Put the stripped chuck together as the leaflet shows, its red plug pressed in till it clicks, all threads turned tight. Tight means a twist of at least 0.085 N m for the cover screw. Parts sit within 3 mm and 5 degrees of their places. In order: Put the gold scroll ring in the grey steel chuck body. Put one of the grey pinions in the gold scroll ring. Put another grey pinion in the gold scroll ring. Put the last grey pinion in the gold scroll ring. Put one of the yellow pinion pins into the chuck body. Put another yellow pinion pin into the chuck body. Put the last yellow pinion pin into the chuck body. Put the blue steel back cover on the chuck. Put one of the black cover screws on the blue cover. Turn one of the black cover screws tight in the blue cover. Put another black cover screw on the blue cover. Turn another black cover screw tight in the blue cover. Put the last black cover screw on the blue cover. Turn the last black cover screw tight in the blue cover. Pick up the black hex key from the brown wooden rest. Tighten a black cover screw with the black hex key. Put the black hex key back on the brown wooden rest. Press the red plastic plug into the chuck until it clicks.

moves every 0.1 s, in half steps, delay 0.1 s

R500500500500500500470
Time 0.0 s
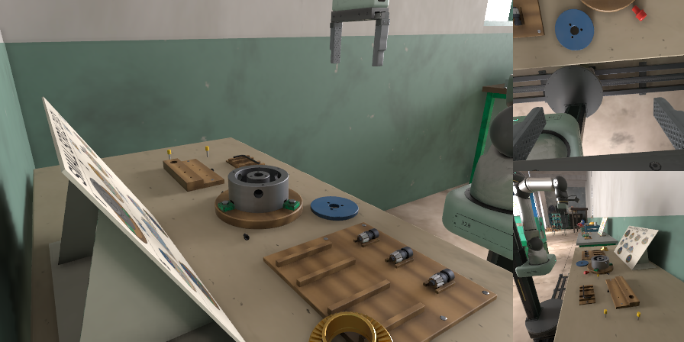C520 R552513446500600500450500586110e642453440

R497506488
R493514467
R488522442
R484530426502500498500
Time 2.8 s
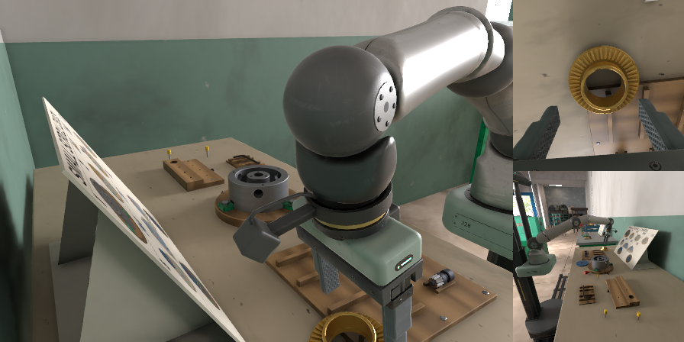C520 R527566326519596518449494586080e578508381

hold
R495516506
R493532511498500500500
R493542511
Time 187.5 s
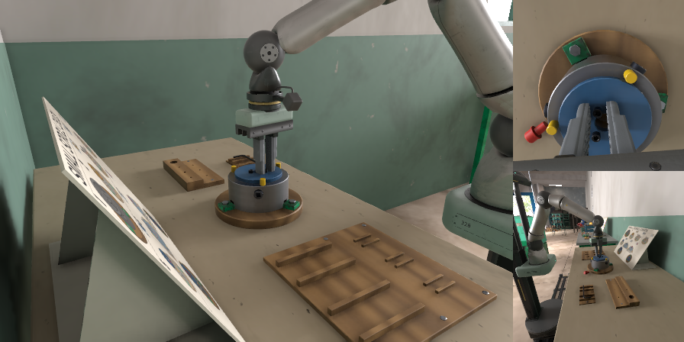C520 R504564426500600500429500430016e586470444

R500500500500388500500
R500500500500396500500
R500500500500436500500
R500500500500478500500
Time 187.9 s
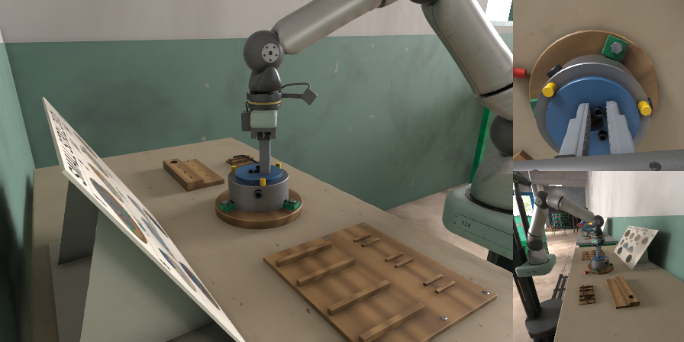C520 R504564426500600500499500400016e585472449

hold
hold
R500500500500500500484
hold
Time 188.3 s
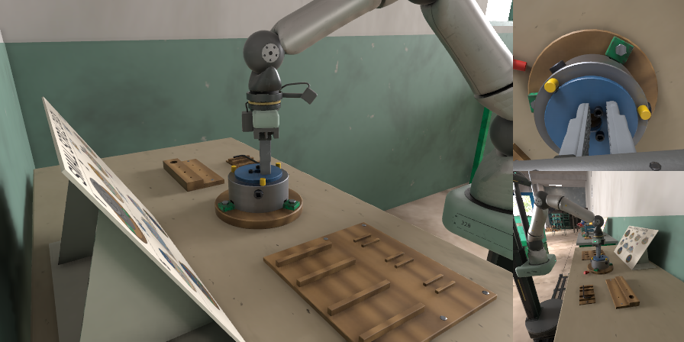C520 R504564426500600500504500400012e585472450

hold
hold
R500500500500508500500
R500500500500548500500
R500500500500590500500
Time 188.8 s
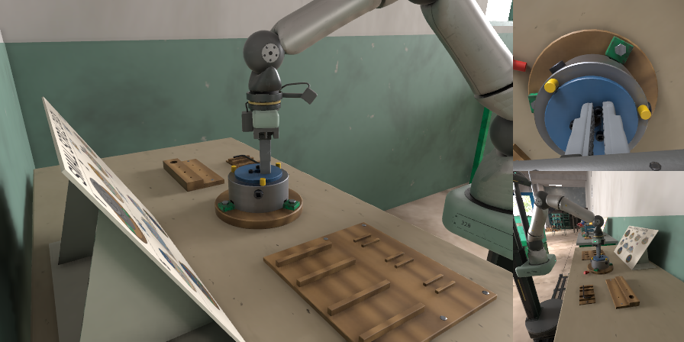C520 R504564426500600500503500400009e585472450

R500500500500608500500
R500500500500612500500
R500500500500612500500
R500500500500610500500
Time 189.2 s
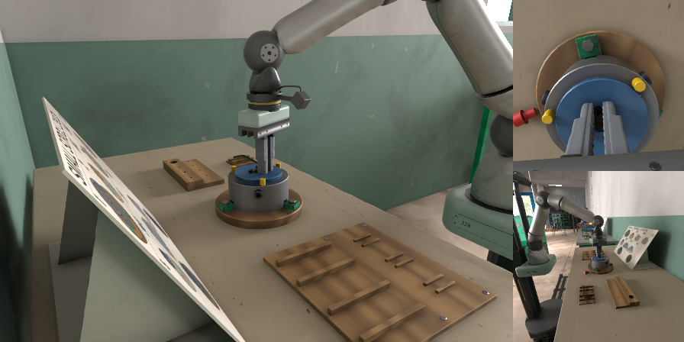C520 R504564426500600500432500427009e586471445

R500500500500612500500
R500500500500612500500
R500500500500610500500
R500500500500612500500
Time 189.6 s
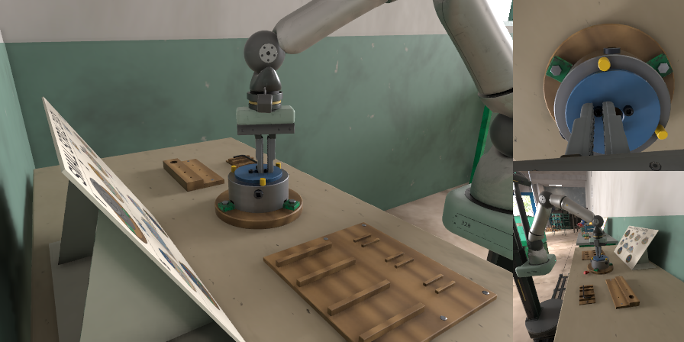C520 R504564426500600500400500503009e587470439

R498500500500612500500
R498500500500610500500
R498500500500610500500
R498500500500612500500
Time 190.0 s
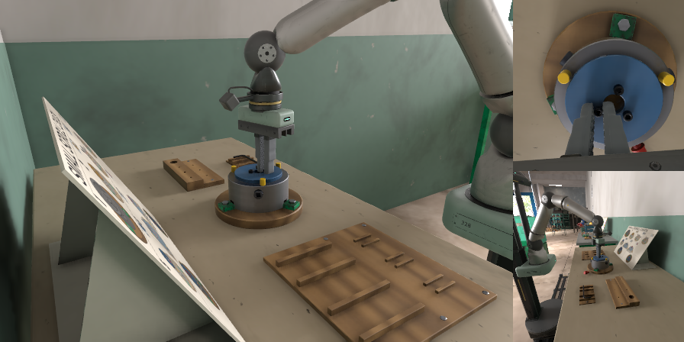C520 R505564426500600500437500578009e588470433

R498500500500612500500
R498500500500612500500
R498500500500612500500
R498500500500610500500
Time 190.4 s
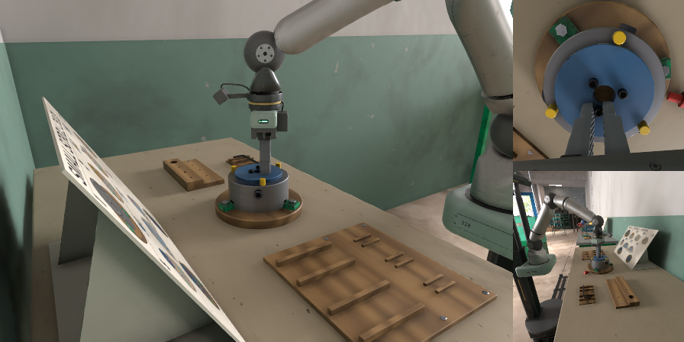C520 R505564426500600500517500598009e588470428

R498500500500610500500
R498500500500612502500
R498500500500612502500
R498500500500612500500
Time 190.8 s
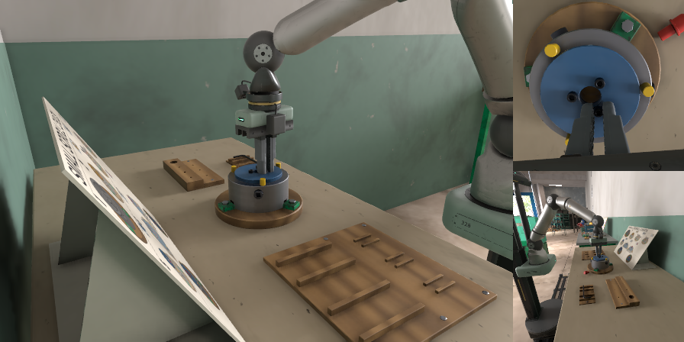C520 R505564426500600500586500552009e588471422

R498500500500612500500
R500500500500610500500
R500500500500610500500
R500500500500612500500
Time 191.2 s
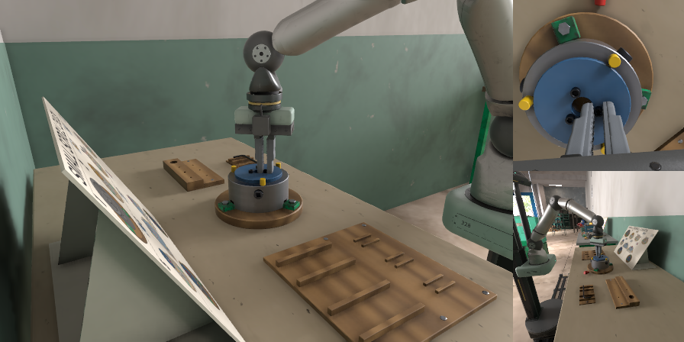C520 R504564426500600500595500469009e588472416

R500500500502612500500
R500500500502610500500
R500500500500610500500
R500500500500604500500
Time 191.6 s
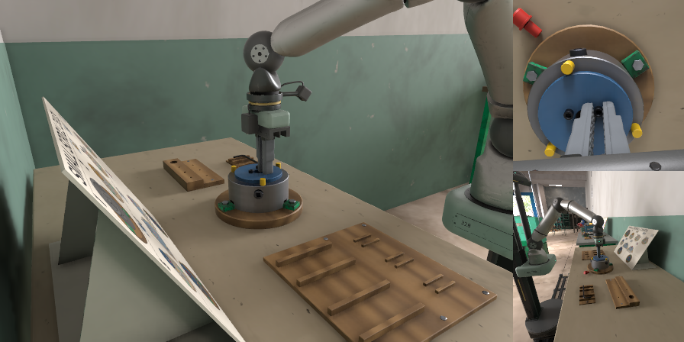C520 R504564426500600500540500408009e588475409

R500500500500564500500
R500500500500522500500
hold
hold
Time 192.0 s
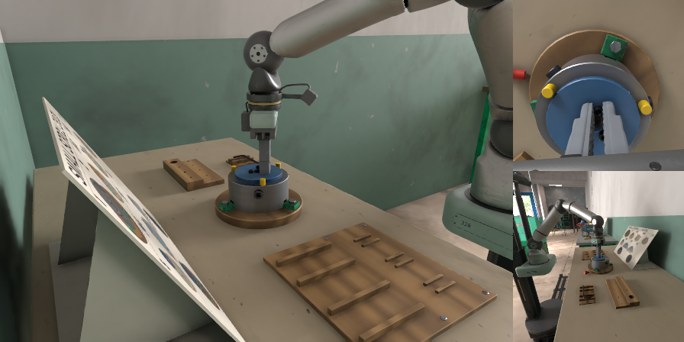C520 R504564426500600500491500400009e588477405

R500500500500500500510
R500500500500500500507
R500498500500498500500
R500482502500494500500
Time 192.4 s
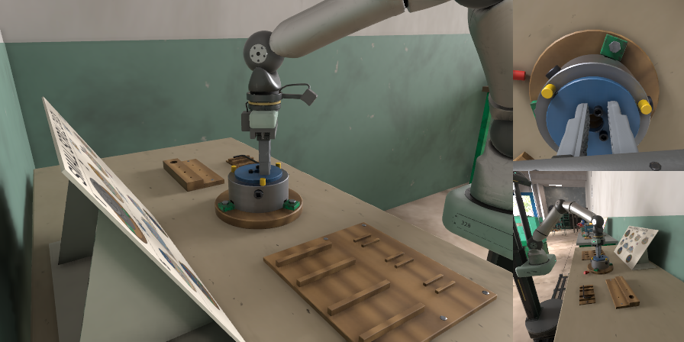C520 R504564426500600500490500400016e588477405

R499466506500484502500
R500466518500458504500
R501478528499430506500
R498488534499412510500
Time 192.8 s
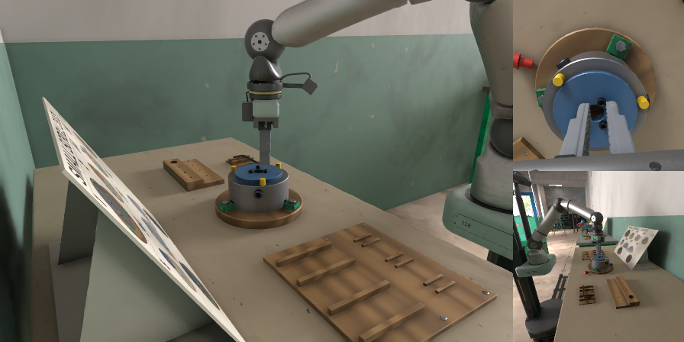C520 R504558428498600500507500400016e590474408

R498494538499404510500
R498498542501400510500
R497500544503400512500
R499502548505400515500
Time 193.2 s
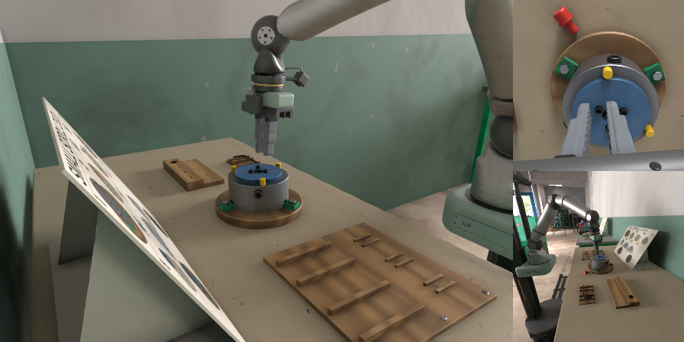C520 R504557436492600496571502429016e592469419

R501504550507400515500
R498506554509400515500
R498506556510400517500
R498508560512402517500
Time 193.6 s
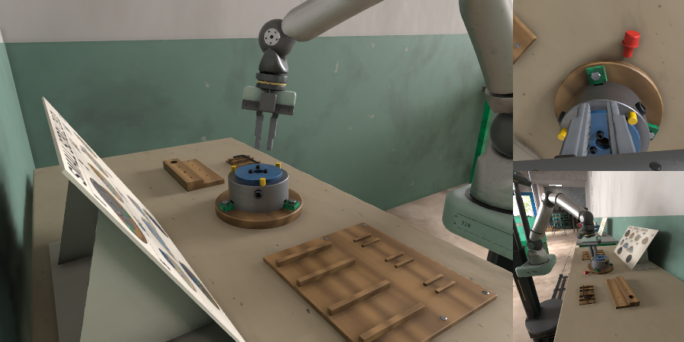C520 R504558447486599492599514498016e593466430

R500510560512402517500
R500510562514402518500
R499510564516404520500
R500512562518404522500
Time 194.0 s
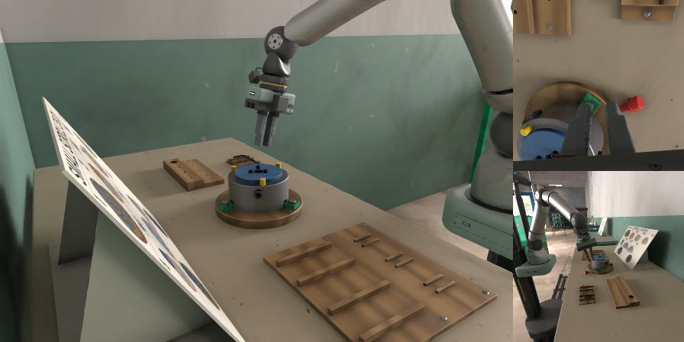C520 R503560461480597488571523567016e593466441

R498512562520404522500
R498512562522404522500
R498512560522404524500
R498514558524406525500
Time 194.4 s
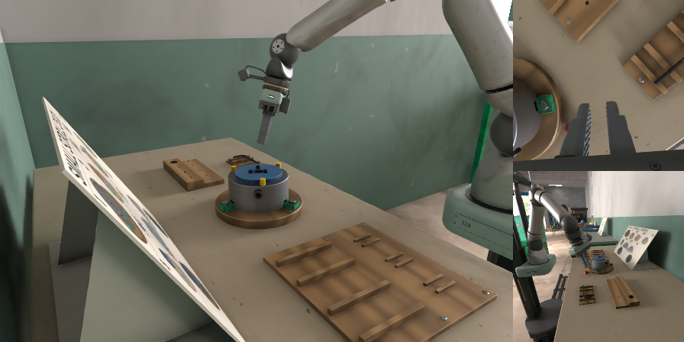C520 R503562475473595485504517599016e593467452

R498514556528406525500
R496514554529406527500
R497514552529408527500
R495514548529408527500
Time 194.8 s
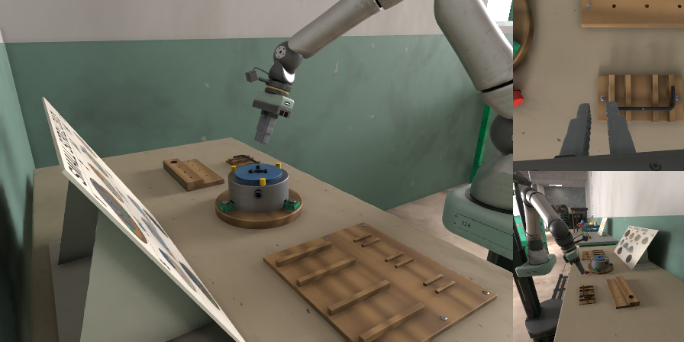C520 R502565487467592481436492576016e594469464

R496514542531408529500
R496516540533410530500
R494516536535412530500
R491518529533420530500
